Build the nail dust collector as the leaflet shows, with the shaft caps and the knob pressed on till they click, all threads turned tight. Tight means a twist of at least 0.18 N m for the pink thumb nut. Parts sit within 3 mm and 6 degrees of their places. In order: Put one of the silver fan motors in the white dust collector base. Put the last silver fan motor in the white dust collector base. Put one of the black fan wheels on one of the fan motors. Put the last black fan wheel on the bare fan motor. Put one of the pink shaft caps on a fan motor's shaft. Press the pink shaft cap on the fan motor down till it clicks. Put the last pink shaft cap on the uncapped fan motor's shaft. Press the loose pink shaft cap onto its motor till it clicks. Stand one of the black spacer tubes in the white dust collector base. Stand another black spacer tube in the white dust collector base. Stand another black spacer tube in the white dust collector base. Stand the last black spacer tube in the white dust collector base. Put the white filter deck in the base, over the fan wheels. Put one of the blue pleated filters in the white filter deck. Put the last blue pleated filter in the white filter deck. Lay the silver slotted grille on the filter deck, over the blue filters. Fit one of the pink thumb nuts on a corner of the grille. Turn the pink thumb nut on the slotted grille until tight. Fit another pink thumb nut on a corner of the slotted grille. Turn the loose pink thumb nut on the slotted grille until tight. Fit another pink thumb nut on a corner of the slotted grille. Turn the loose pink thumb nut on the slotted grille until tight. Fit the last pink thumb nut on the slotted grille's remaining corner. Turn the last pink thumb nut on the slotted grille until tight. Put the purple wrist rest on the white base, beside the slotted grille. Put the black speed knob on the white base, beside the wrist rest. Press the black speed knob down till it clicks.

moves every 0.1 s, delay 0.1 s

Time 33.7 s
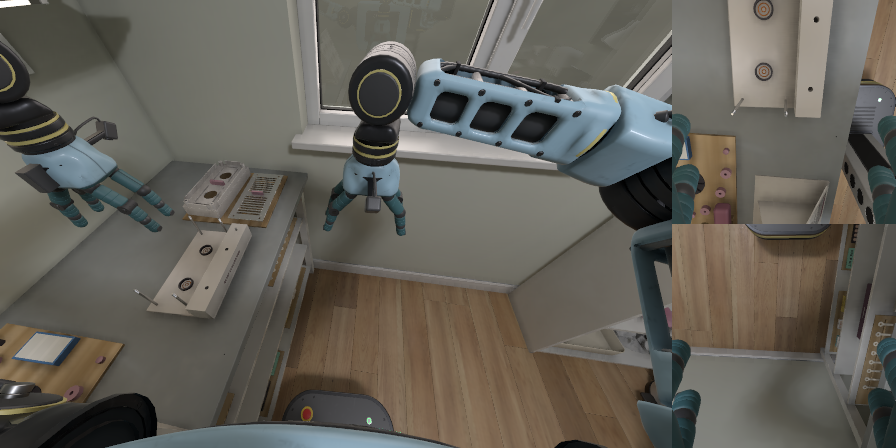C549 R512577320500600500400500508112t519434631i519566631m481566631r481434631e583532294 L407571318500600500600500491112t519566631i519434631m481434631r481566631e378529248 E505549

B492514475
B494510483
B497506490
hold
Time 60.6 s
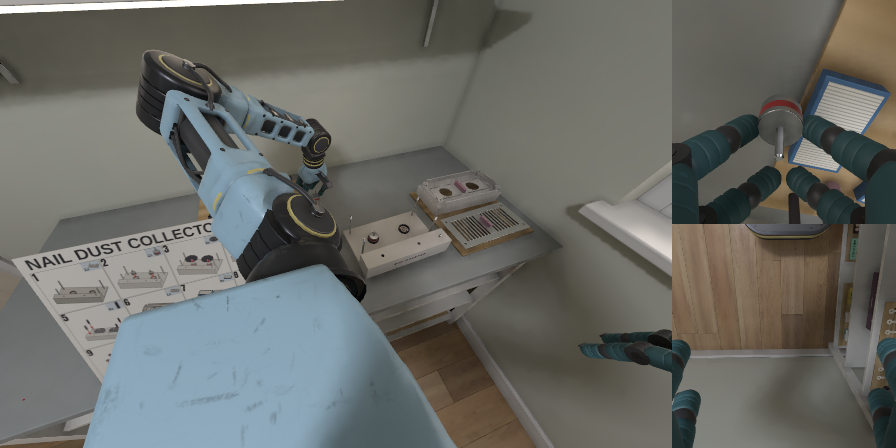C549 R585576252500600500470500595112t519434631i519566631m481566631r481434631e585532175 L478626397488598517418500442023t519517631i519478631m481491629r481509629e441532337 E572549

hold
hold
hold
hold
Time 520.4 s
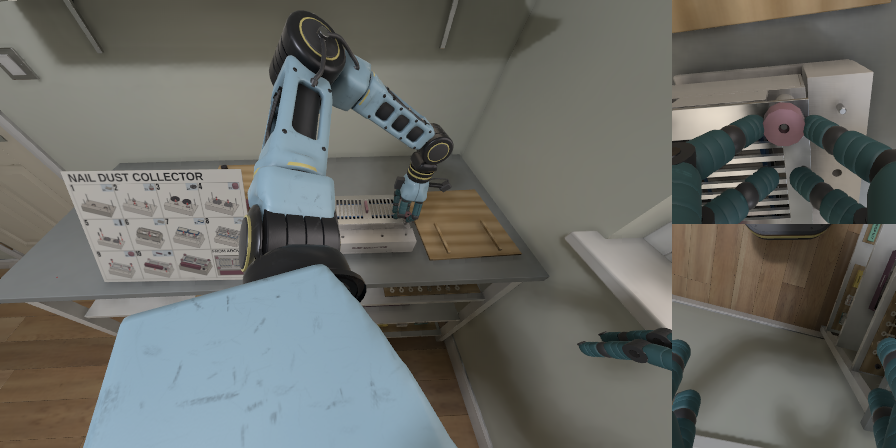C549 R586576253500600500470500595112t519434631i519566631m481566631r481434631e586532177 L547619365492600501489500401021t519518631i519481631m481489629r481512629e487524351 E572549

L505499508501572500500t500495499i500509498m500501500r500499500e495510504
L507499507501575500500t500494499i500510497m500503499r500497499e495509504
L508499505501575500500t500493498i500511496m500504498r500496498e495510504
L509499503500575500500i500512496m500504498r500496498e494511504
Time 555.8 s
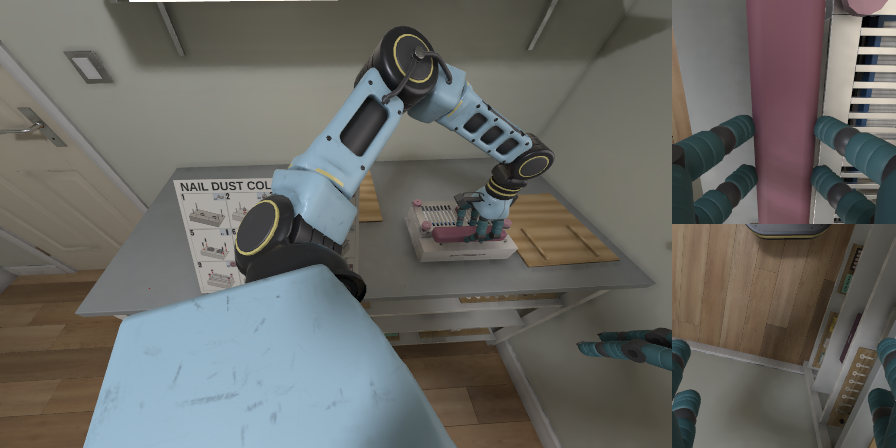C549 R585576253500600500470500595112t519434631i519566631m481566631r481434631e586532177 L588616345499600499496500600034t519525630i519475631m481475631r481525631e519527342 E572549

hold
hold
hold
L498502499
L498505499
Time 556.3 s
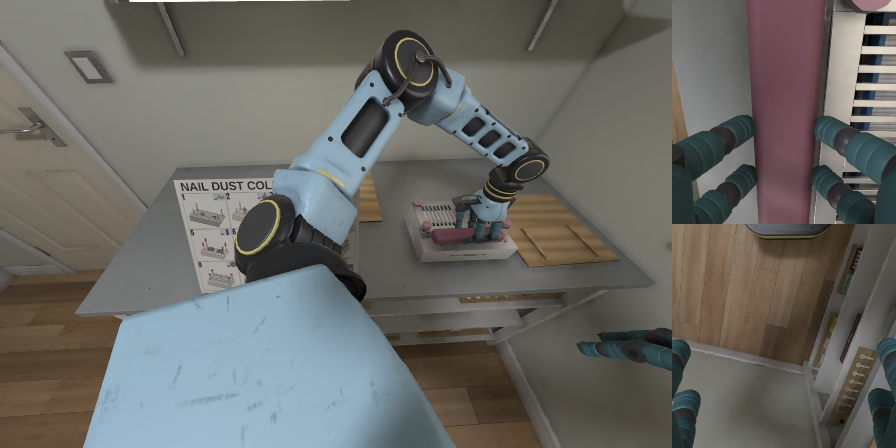C549 R585576253500600500470500595112t519434631i519566631m481566631r481434631e586532177 L588617345500600500496500600034t519525630i519475631m481475631r481525631e519528343 E572549

L498507499
L498507499
L499506499
L499505499
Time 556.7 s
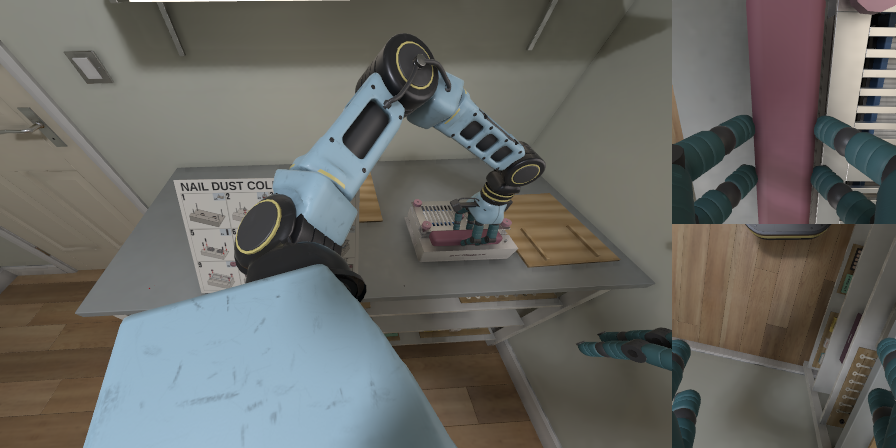C549 R585576253500600500470500595112t519434631i519566631m481566631r481434631e586532177 L588620345500600500496500600034t519525630i519475631m481475631r481525631e520529343 E572549

L499503499
hold
hold
hold
L499500499t500493499i500512497m500513497r500488497
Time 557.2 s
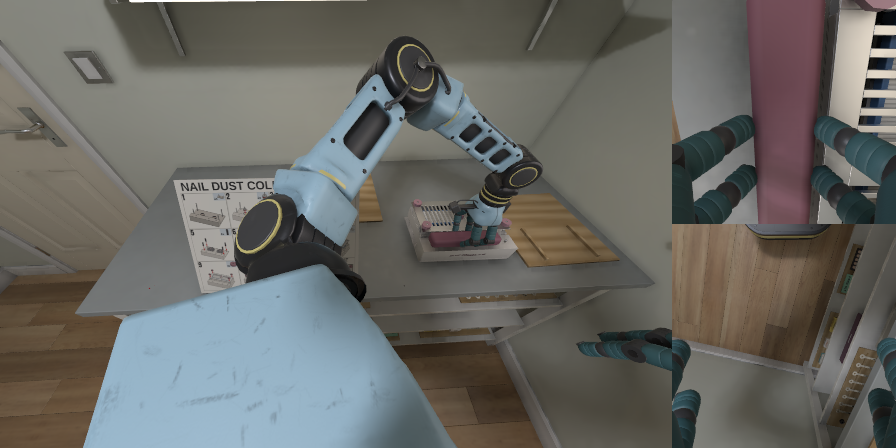C549 R585576253500600500470500595112t519434631i519566631m481566631r481434631e586532177 L588621345500600500496500600034t519525630i519475631m481475631r481525631e520529343 E572549

Lt500501500i500501500m500501500r500501500
Lt500502500i500498500m500498500r500502500
Lt500504500i500496500m500496500r500504500
Lt500504500r500504500
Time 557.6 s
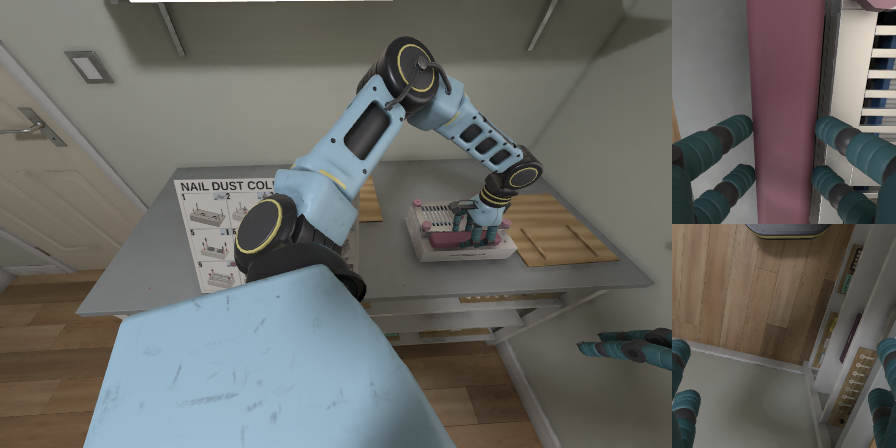C549 R585576253500600500470500595112t519434631i519566631m481566631r481434631e586532177 L588621345500600500496500600038t518526630i519473631m481473631r481526630e520530343 E572549

hold
Lt500504500r500504500
Lt500505501r500505501
hold
Lt500505501r500506501
L499493501t500506501r500506501
L498481502r500506501
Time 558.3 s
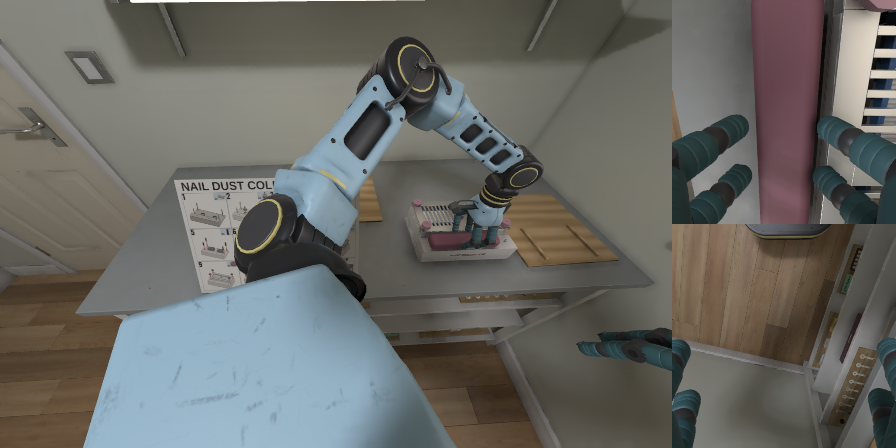C549 R585576253500600500470500595112t519434631i519566631m481566631r481434631e586532177 L588621345500600500496500600041t518528630i519470631m481470631r481528630e520530343 E572549

L494472505500498499500t500503500i500499500m500499500
L486468510500495499500t500499500r500500499
L476473519500492500500t500498500r500498500e475487507
L467483528500489501500i500499500m500499500r500498500
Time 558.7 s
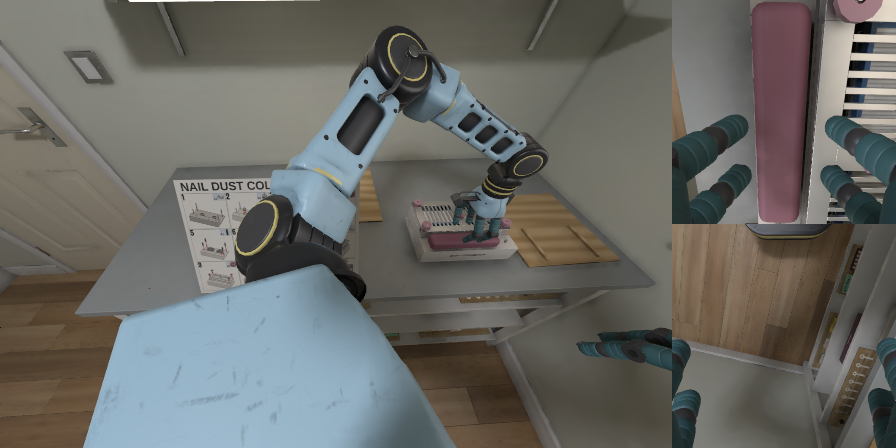C549 R585576253500600500470500595112t519434631i519566631m481566631r481434631e586532177 L586614347501600500494500600046t518533631i519470631m481470631r481533631e516526344 E572549

L464493532500488501500
L466500529500490501500
L474502521501493500500
L484501511
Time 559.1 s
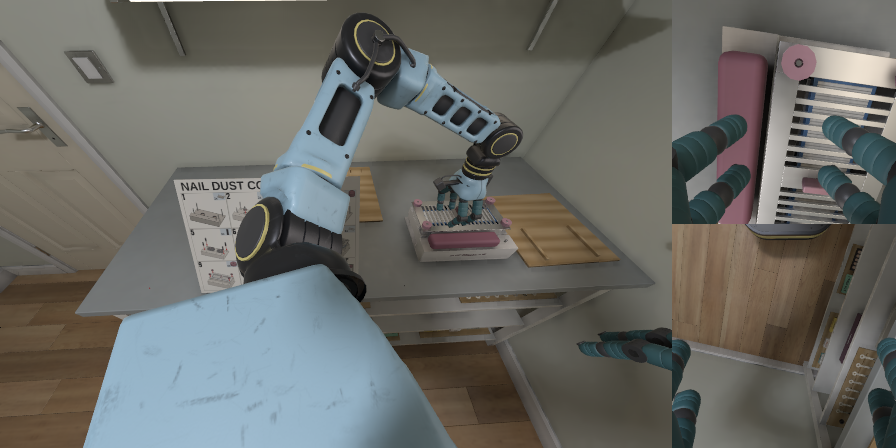C549 R585576253500600500470500595112t519434631i519566631m481566631r481434631e586532177 L576610356501600499482501598046t518531631i519469631m481469631r481531631e506524348 E572549

hold
hold
L499499499500500501500
hold
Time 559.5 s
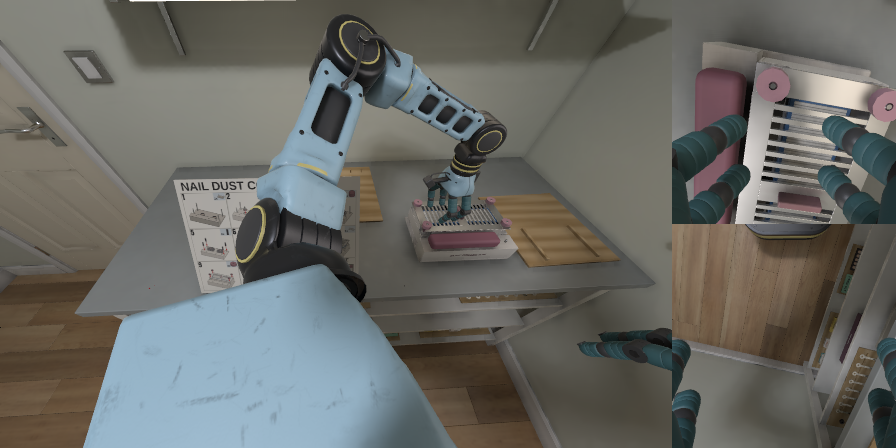C549 R586576253500600500470500595112t519434631i519566631m481566631r481434631e586532177 L572610359501600500479500598046t518531631i519469631m481469631r481531631e502525349 E572549

hold
B499501500
B494507500
B485517500
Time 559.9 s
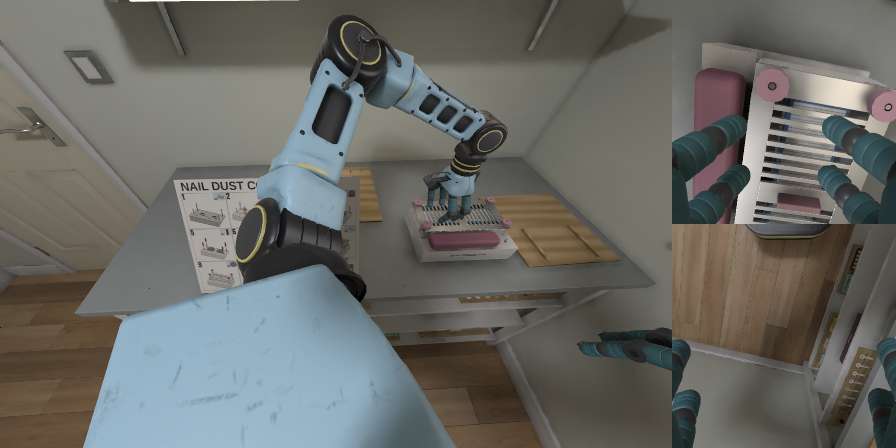C549 R585576253500600500470500595112t519434631i519566631m481566631r481434631e586532177 L572610360500600500479500598046t518531631i519469631m481469631r481531631e502525349 E572549

B476528500
B468537500
L495500503 B464541500
B465540500
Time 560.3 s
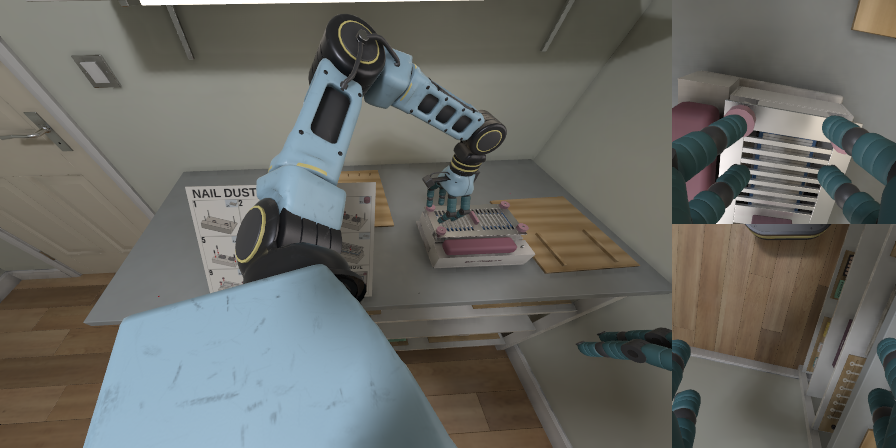C549 R585576253500600500470500595112t519434631i519566631m481566631r481434631e585532178 L571610360500600500479500598046t518531631i519469631m481469631r481531631e500525350 E572549

B470535500
B477526500
B487514500
hold
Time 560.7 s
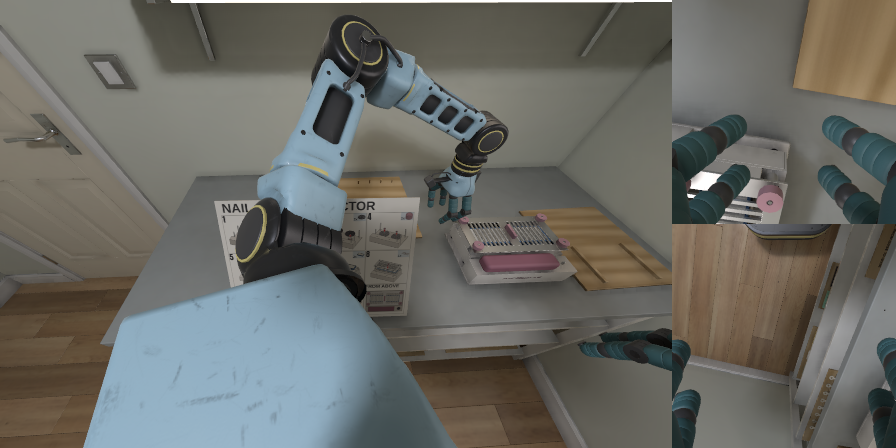C549 R586576252500600500470500595112t519434631i519566631m481566631r481434631e587532175 L573611359500600500479500598046t518531631i519469631m481469631r481531631e504525348 E572549

hold
hold
hold
hold
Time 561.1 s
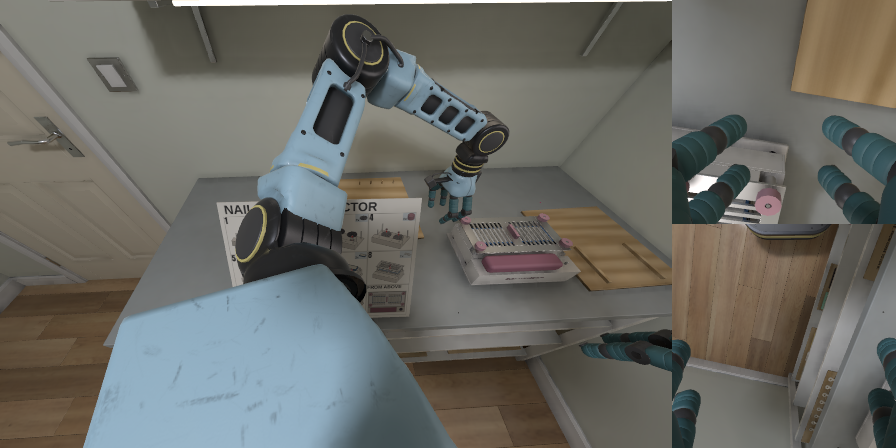C549 R586576252499600500470500595112t519434631i519566631m481566631r481434631e585532177 L572611360500600500479500598046t518531631i519469631m481469631r481531631e502525349 E572549

hold
hold
hold
R500500498 L500499499
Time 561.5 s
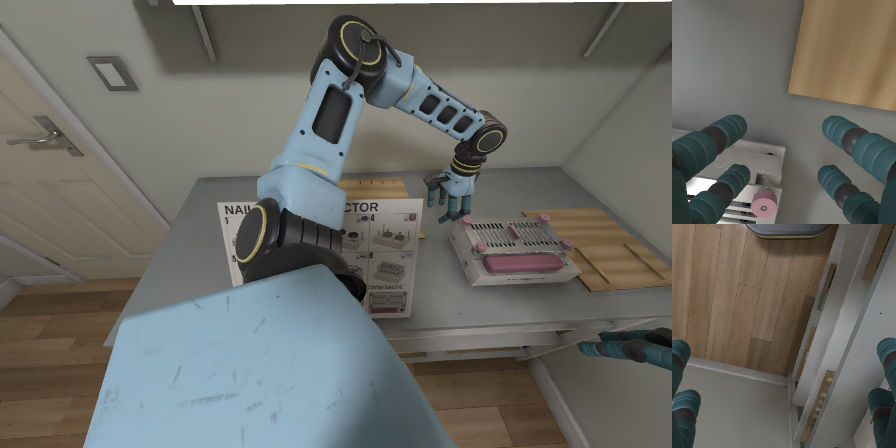C549 R586576253500600500470500595112t519434631i519566631m481566631r481434631e586532176 L572611359500600500479500598046t518531631i519469631m481469631r481531631e503525349 E572549

L496499505500498500500
L489498520500494499500e494501502
L479498541501487498500e487500503
L465498564502479497500e479501505
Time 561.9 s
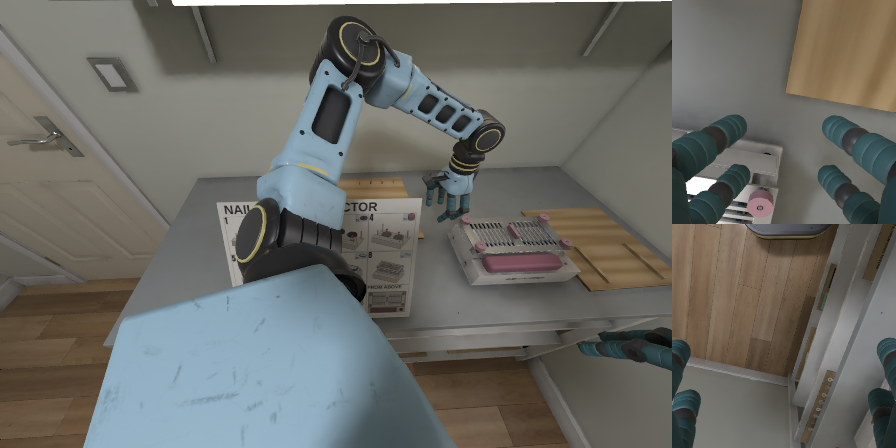C549 R585576253500600500470500595112t519434631i519566631m481566631r481434631e586532177 L571610362500600500477500597046t518531631i519469631m481469631r481531631e501525349 E572549

L448499583502472497500e470503506
L428501596502466496500e465507508
L409506601502462496500e461512508
L392513597502460496500e459516507
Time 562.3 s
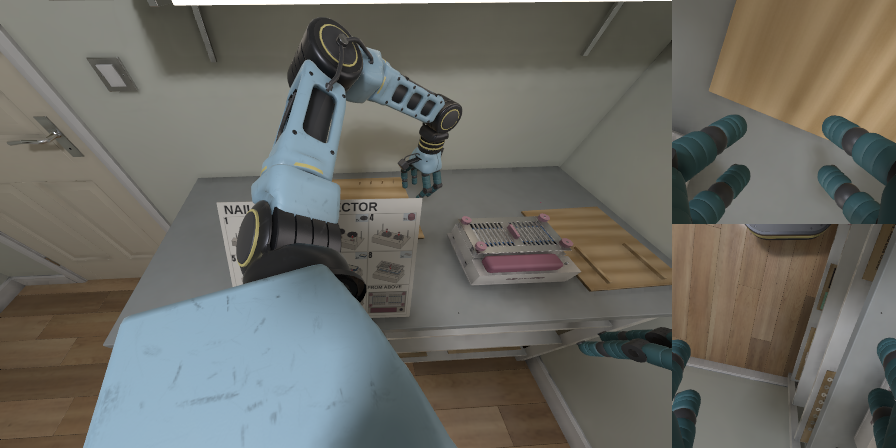C549 R585576253500600500470500595112t519434631i519566631m481566631r481434631e586532177 L557610386504600501451501587046t518531631i519469631m481469631r481531631e492526352 E572549

L381520586503461497500e460520506
L377526571503463498500e463524505
L381530554503467500500e468527504
L392532539503471501500
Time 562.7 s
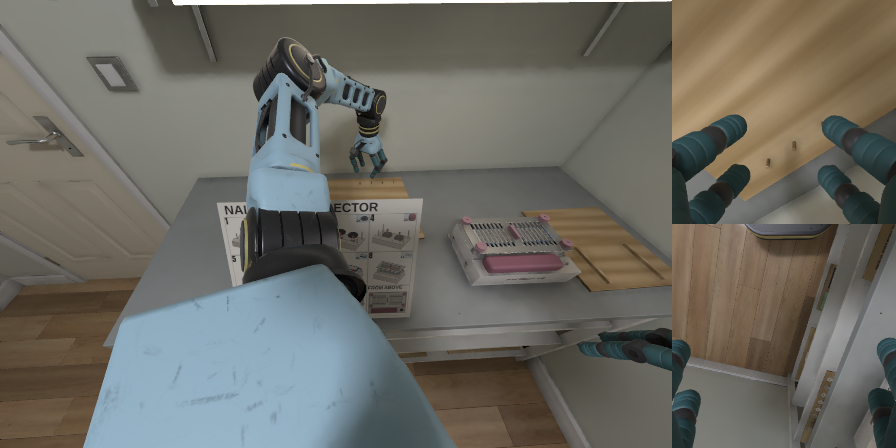C549 R586576252500600500470500595112t519434631i519566631m481566631r481434631e586532176 L521616417508600505418504557046t518531631i519469631m481469631r481531631e478533354 E572549

L407530526503477503500
L426526516502483503500
L447519508502488503500
L468511503502493503500
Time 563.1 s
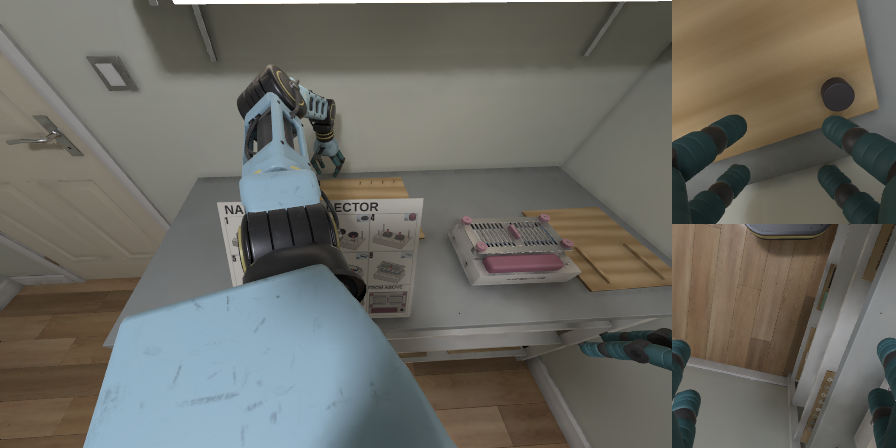C549 R586576252500600500470500595112t519434631i519566631m481566631r481434631e586532176 L490626428506599508405503532046t518531631i519469631m481469631r481531631e471541354 E572549

hold
hold
L497499499
hold
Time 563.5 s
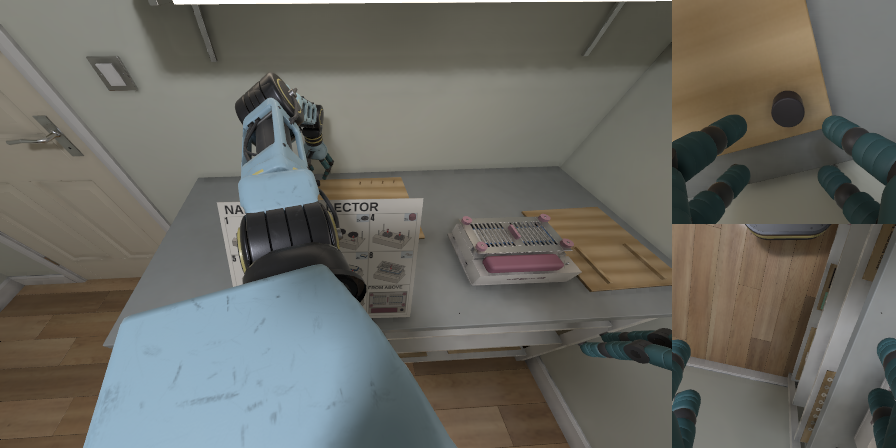C549 R586576252500600500470500595112t519434631i519566631m481566631r481434631e586532176 L482629429503599510404500526046t518531631i519469631m481469631r481531631e470543354 E572549

hold
L499505500t500496500i500503500m500504500r500496500
L500511502t500495500i500505500m500505500r500495500
L500516503t500495500m500505500r500495500
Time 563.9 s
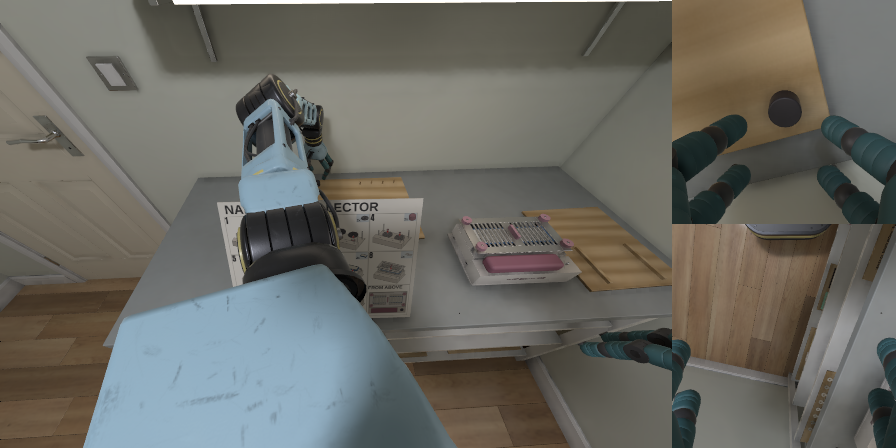C549 R586576252500600500470500595112t519434631i519566631m481566631r481434631e586532176 L482630430503599510404500526043t518530631i519470631m481470631r481530631e470543355 E572549

L500518503m500504499r500496499
L499516501t500493498i500511497m500512497r500488497
L499513499t500497499i500505499m500505499r500495499
Lt500500501i500500501m500499500r500501500
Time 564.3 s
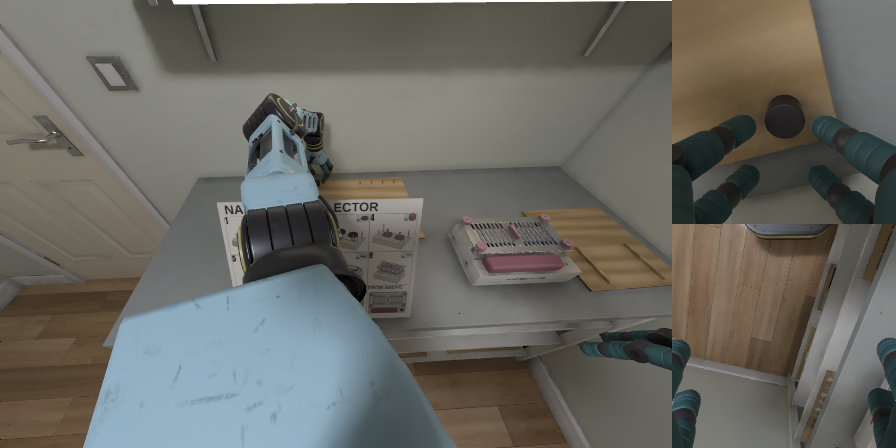C549 R586576252500600500470500595112t519434631i519566631m481566631r481434631e586532176 L482636431502599510404500526030t518523630i519477630m481478630r481522630e470551355 E572549

L499503498t500503501i500496501
Lr500504501
Lt500495500i500504500m500503501r500495501
Lt500495500m500509501r500491501
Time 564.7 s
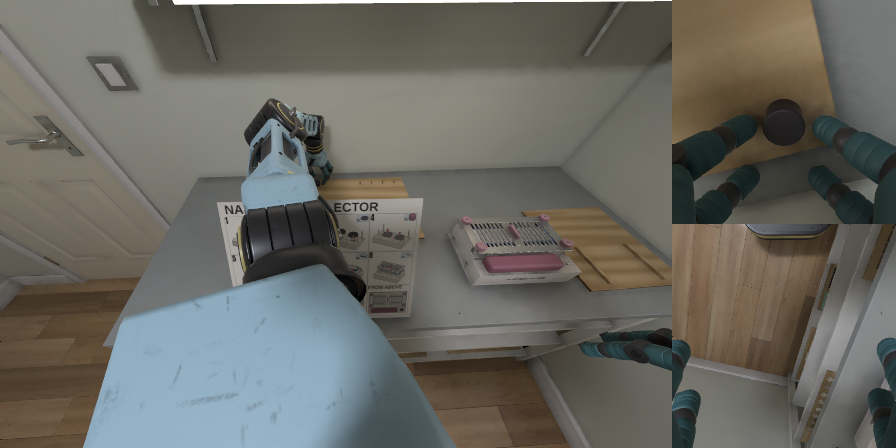C549 R586576252500600500470500595112t519434631i519566631m481566631r481434631e586532176 L482638431502599510404500526032t518525631i519476631m481476631r481524631e470553355 E572549

Lt500497500i500504500m500504500r500496500
Lt500495498i500508498m500507498r500494498
Lt500495500i500504500m500504500r500497500
Lt500498500i500501500
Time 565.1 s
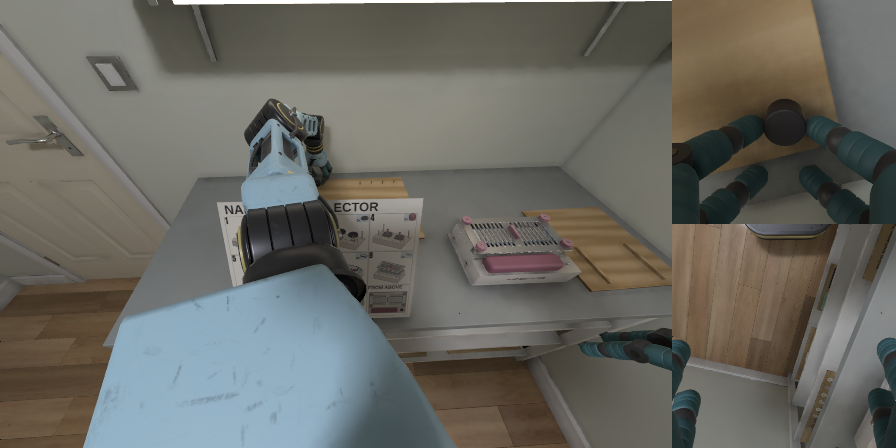C549 R586576252500600500470500595112t519434631i519566631m481566631r481434631e586532176 L482638431502599510404500526023t518520630i519481631m481482630r481517630e470553355 E572549

Lt500495499i500508498m500507498r500493498
Lt500490496i500518493m500515494r500485494
Lt500485494i500525489m500520490r500479490
Lt500486494m500516492r500484492
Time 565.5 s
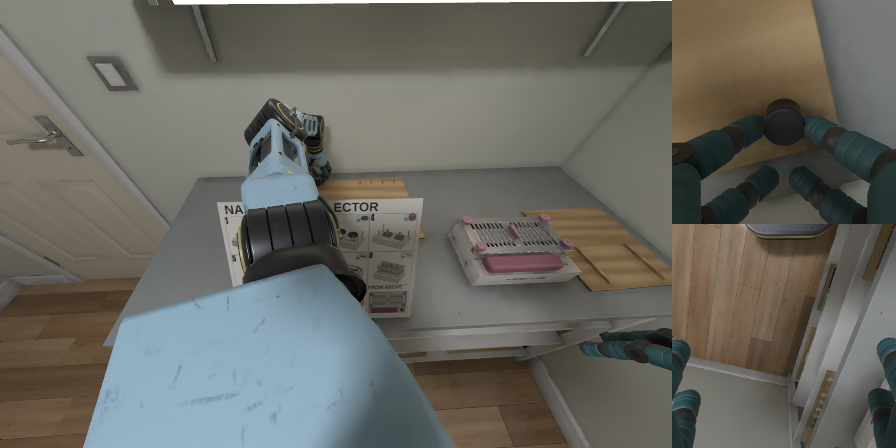C549 R586576252500600500470500595112t519434631i519566631m481566631r481434631e586532176 L482638431502599510404500526020t518518630i519482631m481494627r481506627e470553355 E572549

Lt500484494i500525489m500513494r500487494
Lm500512494
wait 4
L499498497
hold
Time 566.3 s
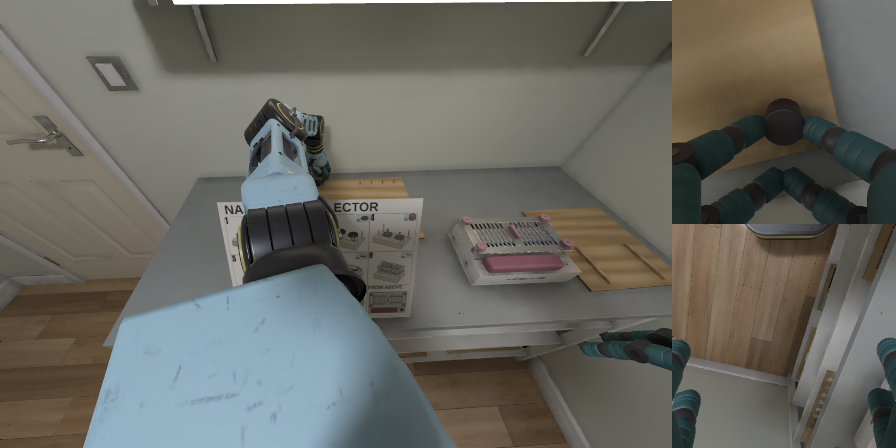C549 R586576252500600500470500595112t519434631i519566631m481566631r481434631e586532176 L482638431502599510404500526019t518518630i519482631m481494627r481506627e470553355 E572549

hold
hold
hold
L499486498
L501474496
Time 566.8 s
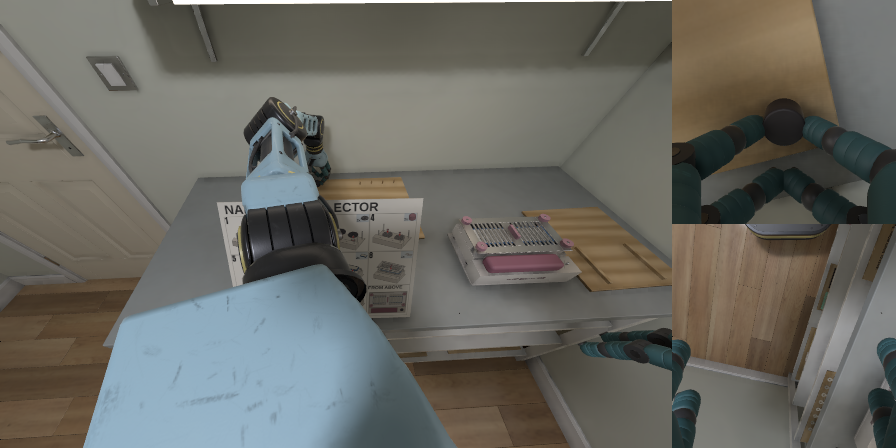C549 R586576252500600500470500595112t519434631i519566631m481566631r481434631e586532176 L482638431503599510404500526019t518518630i519482631m481494627r481506627e470553355 E572549

L508466490500502500500
L516468482500504500500
L526477472500507499500
L534487465499508499500
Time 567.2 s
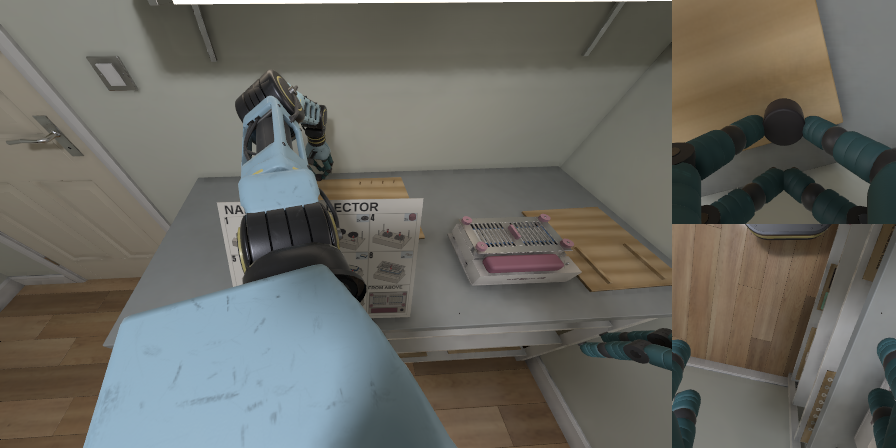C549 R586576252500600500470500595112t519434631i519566631m481566631r481434631e586532176 L485628428503599511404499529019t518518630i519482631m481494627r481506627e470542354 E572549

L534496465499507499500
L530501471499506500500
L519502481
hold
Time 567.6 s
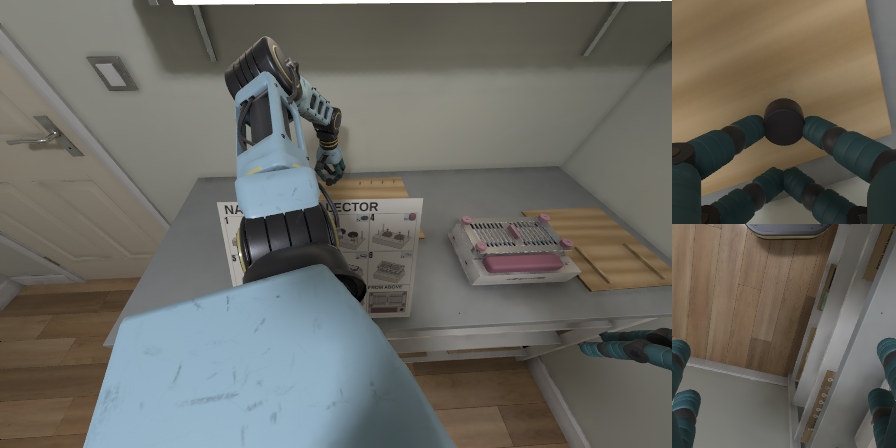C549 R586576253500600500470500595112t519434631i519566631m481566631r481434631e586532177 L496627418503599510407499536019t518518630i519482631m481494627r481506627e470531352 E572549

L503500495
hold
L500499498500500499500
hold
hold
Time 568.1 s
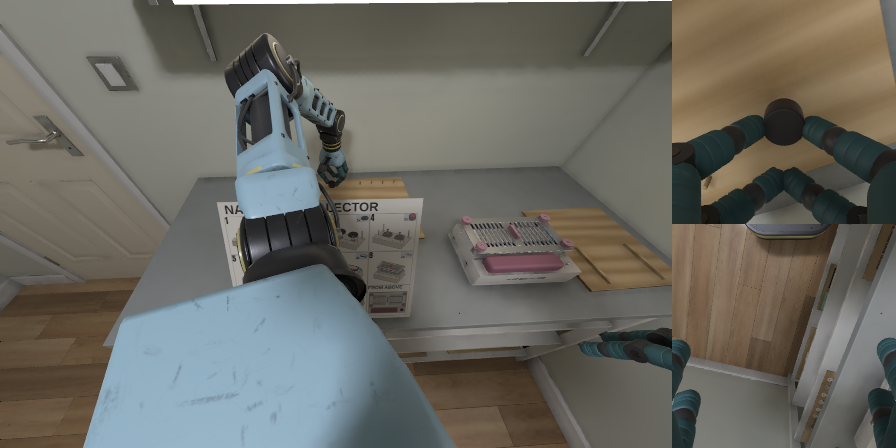C549 R586576252500600500470500595112t519434631i519566631m481566631r481434631e586532176 L497627416504599510407500537019t518518630i519482631m481494627r481506627e471530352 E572549

hold
hold
hold
L499499500
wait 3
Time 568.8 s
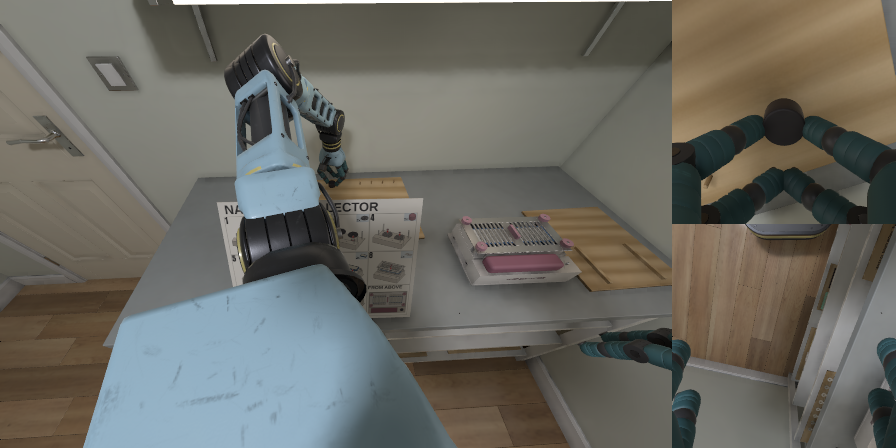C549 R586576252500600500470500595112t519434631i519566631m481566631r481434631e586532176 L497627417504599510407500537019t518518630i519482631m481494627r481506627e471530352 E572549

hold
B502499500
B508496500
B517492500
B527487500
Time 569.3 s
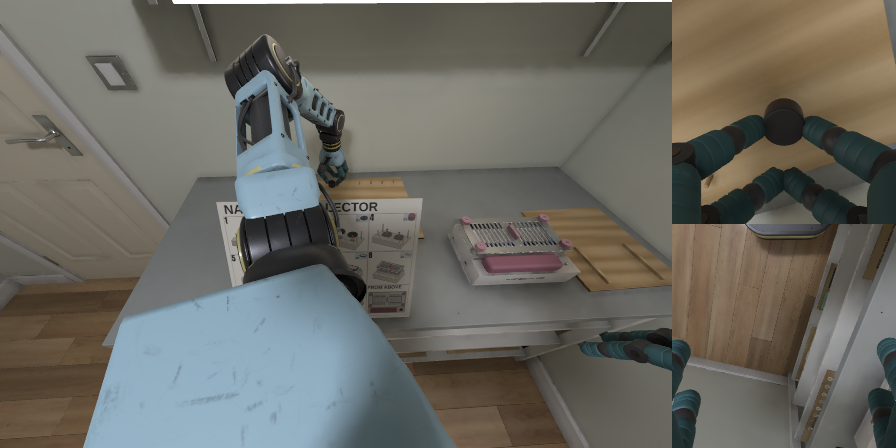C549 R586576252500600500470500595112t519434631i519566631m481566631r481434631e589532176 L498627417505599510407501537019t518518630i519482631m481494627r481506627e474530351 E572549

B535483500
B542479500
B548476500
B552474500
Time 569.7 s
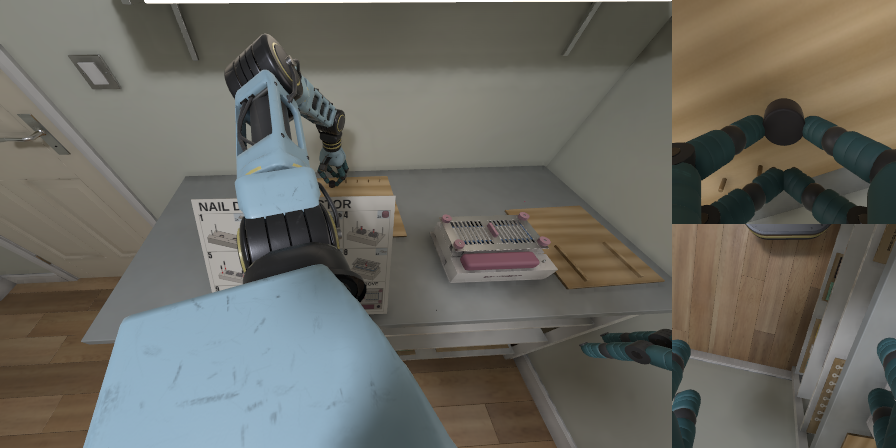C549 R586576252500600500470500595112t519434631i519566631m481566631r481434631e590532176 L498627417504599510407500537019t518518630i519482631m481494627r481506627e474530351 E572549

B555473500
B557472501
B558472501
B556472500
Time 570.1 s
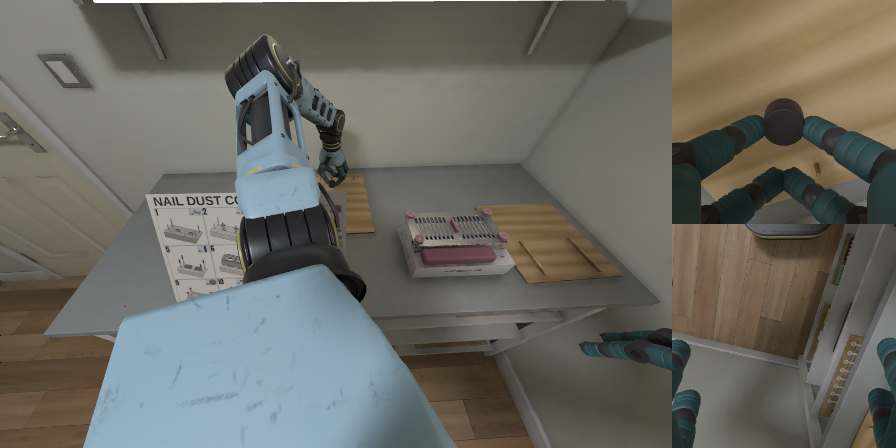C549 R586576252500600500470500595112t519434631i519566631m481566631r481434631e586532176 L497627417504599510407500537019t518518630i519482631m481494627r481506627e471530352 E572549

B553474500
B549476500
B543479500
B536482500
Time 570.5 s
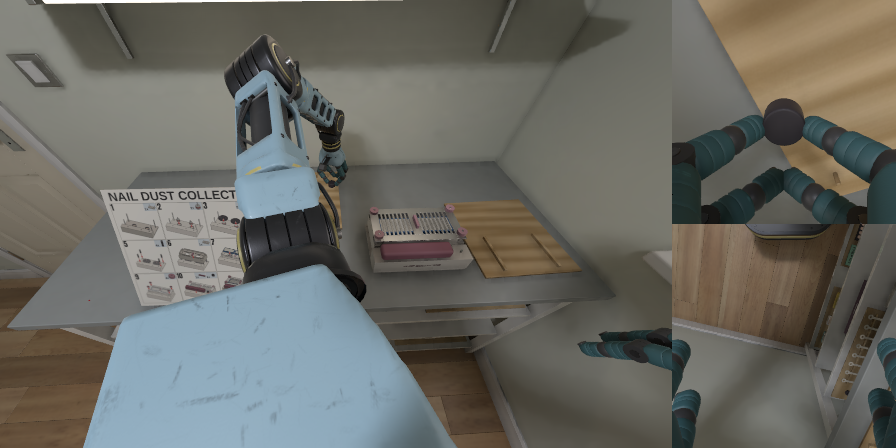C549 R585576253500600500470500595112t519434631i519566631m481566631r481434631e585532177 L497627417504599510407500537019t518518630i519482631m481494627r481506627e470530352 E572549

B528486500
B520490500
B510495500
hold
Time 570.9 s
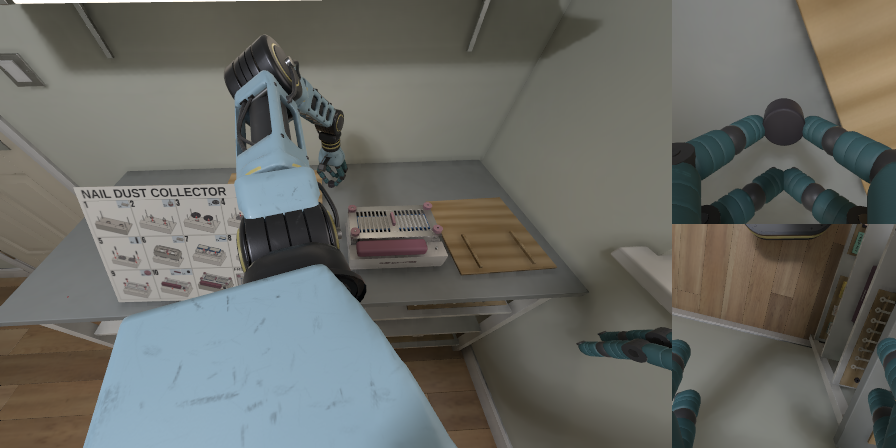C549 R585576253500600500470500595112t519434631i519566631m481566631r481434631e585532177 L496627417504599510407500537019t518518630i519482631m481494627r481506627e469530352 E572549

hold
hold
hold
hold
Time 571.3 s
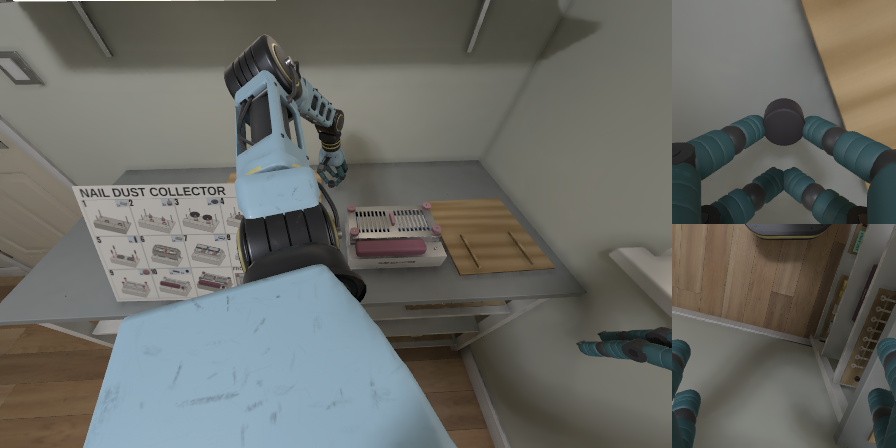C549 R586576252500600500470500595112t519434631i519566631m481566631r481434631e587532176 L497627417504599510407500537019t518518630i519482631m481494627r481506627e471530352 E572549

hold
hold
Li500526488
hold
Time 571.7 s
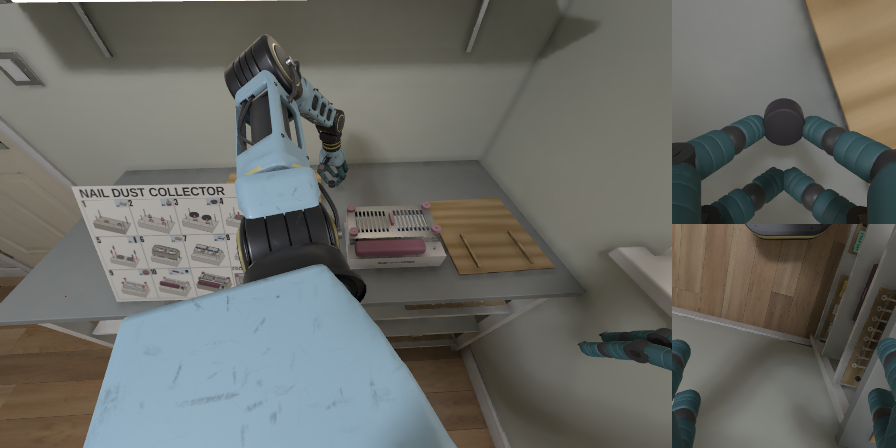C549 R586576252500600500470500595112t519434631i519566631m481566631r481434631e586532176 L497627417504599510407500537019t518518630i519482631m481494627r481506627e470530352 E572549

hold
Lt500490497i500519492m500506497r500494497
Lt500494499i500513496m500500501r500499500
Lr500499500
